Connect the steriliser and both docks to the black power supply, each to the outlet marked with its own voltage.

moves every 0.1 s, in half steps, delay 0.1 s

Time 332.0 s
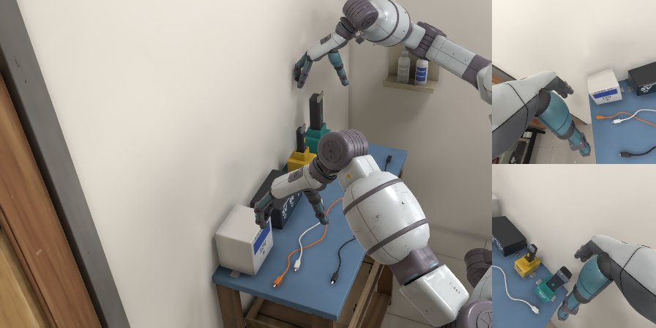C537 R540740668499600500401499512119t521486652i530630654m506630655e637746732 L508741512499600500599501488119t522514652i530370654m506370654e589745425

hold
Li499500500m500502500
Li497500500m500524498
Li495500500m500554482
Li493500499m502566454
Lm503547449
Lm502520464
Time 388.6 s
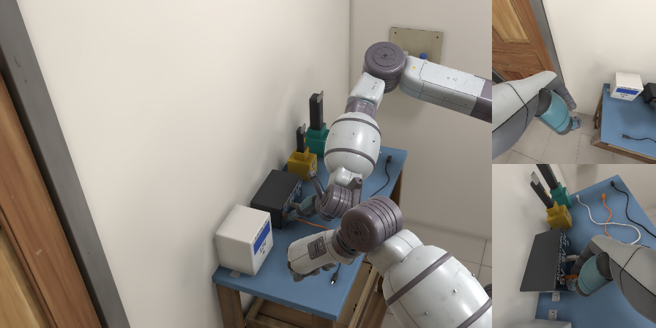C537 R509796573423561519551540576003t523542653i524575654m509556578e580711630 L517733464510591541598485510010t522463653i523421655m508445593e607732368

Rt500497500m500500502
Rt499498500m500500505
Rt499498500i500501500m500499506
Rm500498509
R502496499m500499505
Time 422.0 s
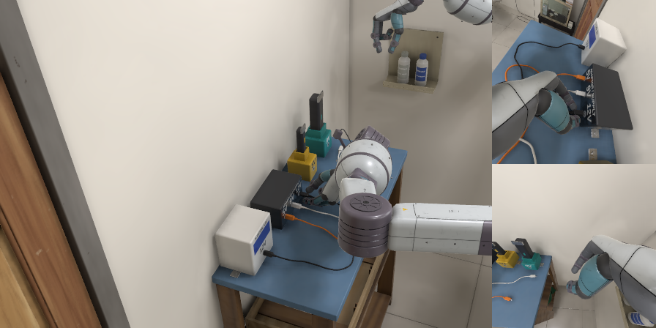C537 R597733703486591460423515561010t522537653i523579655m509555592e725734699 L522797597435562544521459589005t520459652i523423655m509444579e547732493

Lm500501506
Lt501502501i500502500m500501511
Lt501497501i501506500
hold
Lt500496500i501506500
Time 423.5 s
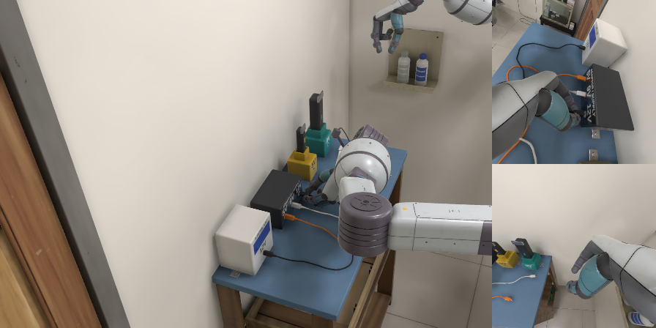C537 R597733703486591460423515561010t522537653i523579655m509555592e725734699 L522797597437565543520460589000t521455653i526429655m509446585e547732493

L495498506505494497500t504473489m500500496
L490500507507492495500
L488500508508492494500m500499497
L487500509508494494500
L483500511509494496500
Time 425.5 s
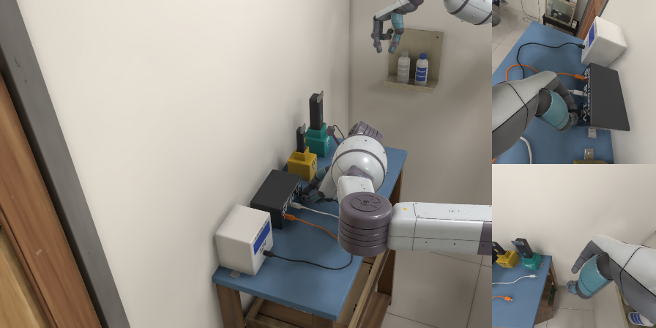C537 R597733703486591460423515561010t522537653i523579655m509555592e725734699 L520796598437565543518459589000t518451651i524426656m509444578e547732493

hold
hold
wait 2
Lt503488496i503516495
Lt500499500i500500501
Lt500501500i500499500
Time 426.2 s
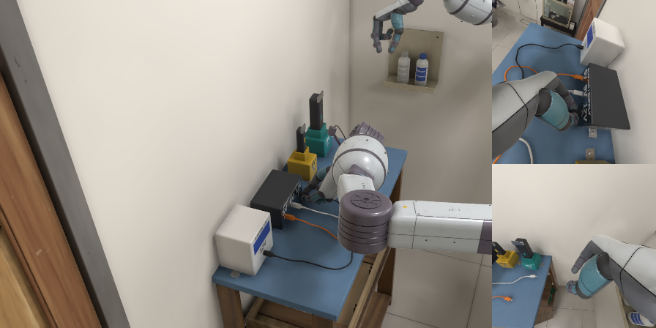C537 R597733703486591460423515561010t522537653i523579655m509555592e725735699 L521796598437565543520460589000t518452652i524425656m509444578e547731494

hold
L499502503t500501500i500501499
Lt500501500i499500499
Lt500506500i499497499m500500501
Lt502509501i499496499m500500502
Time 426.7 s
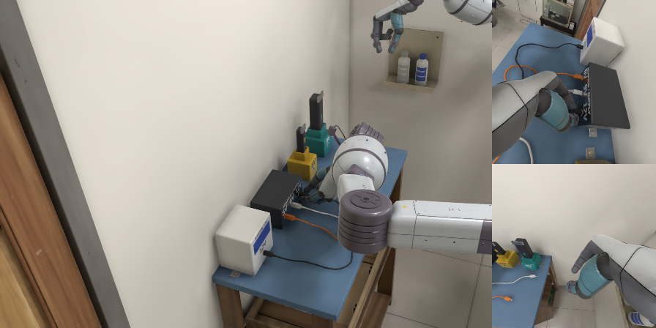C537 R597733703486591460423515561010t522537653i523579655m509555592e725735699 L520796599437565543520460589002t518455652i523422655m509444578e547731494

Lm500502509
Lt503504501i500499500m500501506
Lt502502501i500501500m500501508
Lm500500506
L503498498m500500506
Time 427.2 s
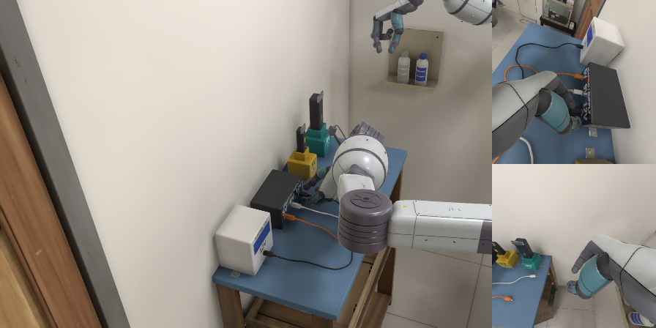C537 R597733703486591460423515561010t522537653i523579655m509555592e725735699 L521796599437565543520460589010t521463653i523420655m509446589e547731494

L507492495
L516482492m500500502
L531468486e504454495
L548456482500504500500e506434491
L563446479499510503500e510416486
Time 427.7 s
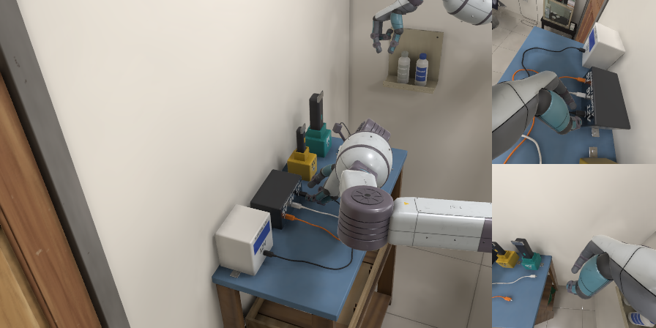C537 R596733703487591460423515561010t522537653i523579655m509555592e725734699 L525791596437565543520460589010t521463653i523420655m509446592e547727493

L563456482498520504500e510420483
L548470496497530507500e510438479
L537490504497536507500e506466477
L530498511498538508500
L526498514498538508500
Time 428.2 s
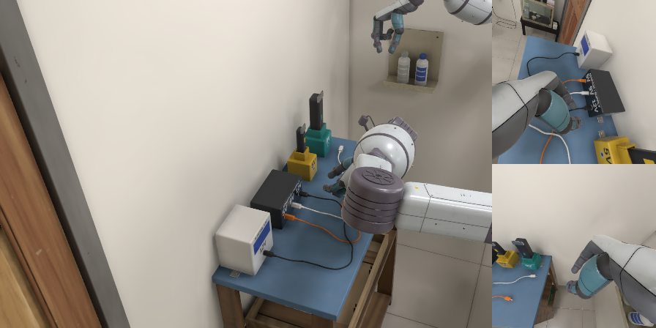C537 R597733703487591460423515561010t522537653i523579655m509555592e725734699 L540783596447562558546463581010t521463653i523420655m509446593e549710487

L525496515500536507500
L523500513500536507500e499504470
L522502514498538508500e496514466
L522502514500538510500e497508463
L520502515500538510500
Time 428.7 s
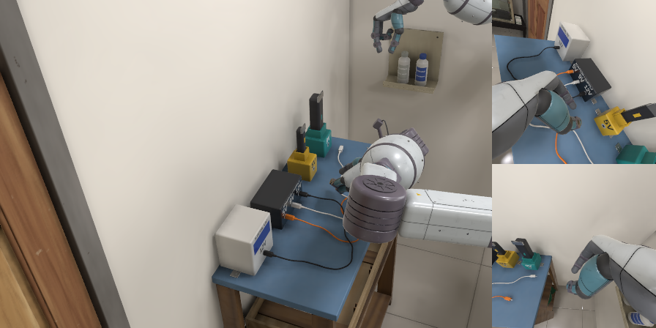C537 R597733703486591460423515561010t522537653i523579655m509555592e725734699 L547783600464559572573469561010t521463653i523420655m509446593e549710480

L518502516501538509500
L520504518500538507500
L518504516498538508500
L517502518498538508500
L518502519500538507500e503498469
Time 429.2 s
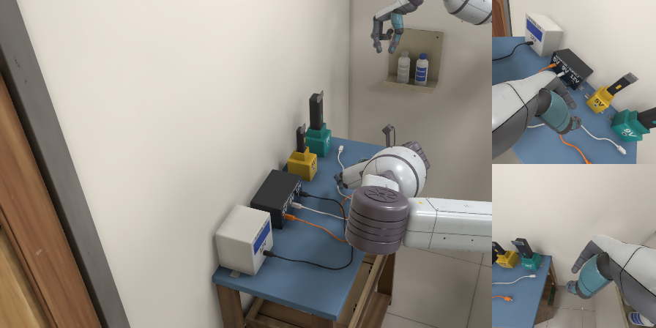C537 R597733703486591460423515561010t522537653i523579655m509555592e726734699 L552784605484558580590476536010t521463653i523420655m509446593e549711473

L518504519501538509500e504498473
L518504519501538509500e502500472
L518506519500538507500e503500476
L519504521498538508500
L520506523498538508500
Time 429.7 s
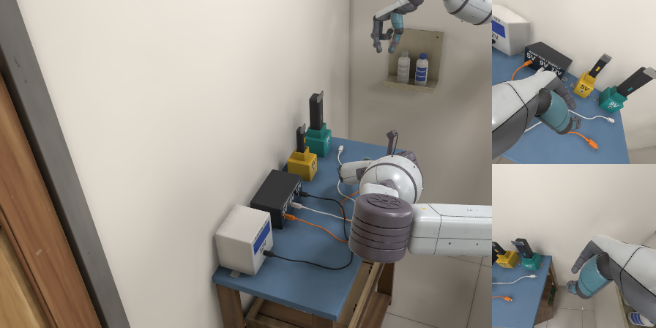C537 R597733703486591460423515561010t522537653i523579655m509555592e725734699 L559785611509559580599484500010t521463653i523420655m509446593e550710466

L520506523500538507500
L519508524500538507500e497524485
L520510525500538507500e494544485
L524514528500538507500e492554491
L525520529500532507500e490552500
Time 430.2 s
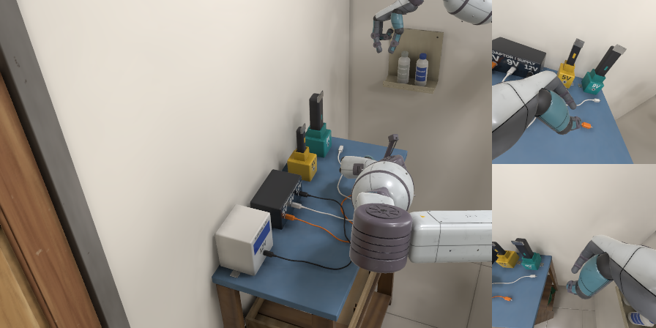C537 R597733703486591460423515561010t522537653i523579655m509555592e725734699 L565787616529561574595491470010t521463653i523420655m509446593e549714464

L526530528501520504500e489554512
L524532525501510502500e491558518
L518524516e493552512
L511514509e496538505
L505508504e497522499
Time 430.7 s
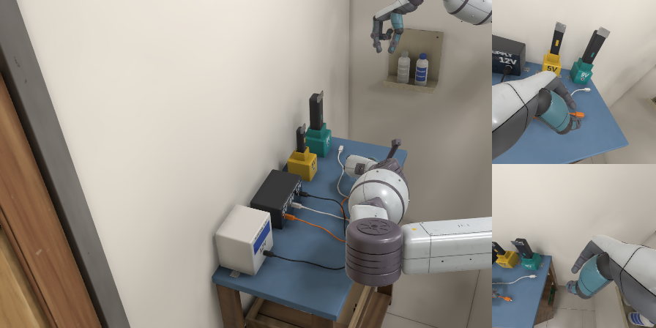C537 R597733703487591460423515561010t522537653i523579655m509555592e725734699 L572794622537562569590494458010t521463653i523420655m509446593e547729467

L501504502
hold
hold
hold
L498504508
L497508517500502500500
